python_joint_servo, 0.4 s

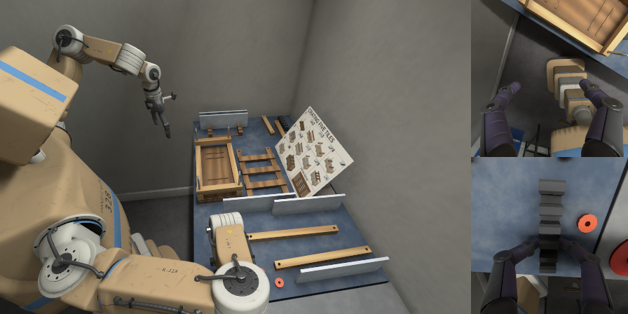R joints 102 53 -124 123 -65 -8 -86, 301 -340 24, 0 0 -100, -47 -88 0, 23, tips 0 -21 145, 0 19 145. L joints 141 19 -121 99 -72 44 -106, 384 203 292, 0 0 -100, 0 -100 0, 100, tips 0 59 146, 0 -58 147. Torso joints 483. Base. Camera 148 -570 821, 47 57 -68, 78 -63 2
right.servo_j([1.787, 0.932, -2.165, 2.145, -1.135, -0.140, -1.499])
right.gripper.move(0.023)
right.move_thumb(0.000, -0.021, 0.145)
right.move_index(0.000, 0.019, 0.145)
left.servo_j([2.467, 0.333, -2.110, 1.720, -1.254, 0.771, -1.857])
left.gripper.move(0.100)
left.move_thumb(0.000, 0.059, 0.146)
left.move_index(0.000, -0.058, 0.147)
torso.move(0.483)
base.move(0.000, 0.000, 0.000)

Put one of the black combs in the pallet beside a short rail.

right.servo_j([1.816, 0.938, -2.154, 2.168, -1.160, -0.117, -1.479])
right.gripper.move(0.008)
right.move_thumb(0.000, 0.006, 0.133)
right.move_index(0.000, -0.018, 0.126)
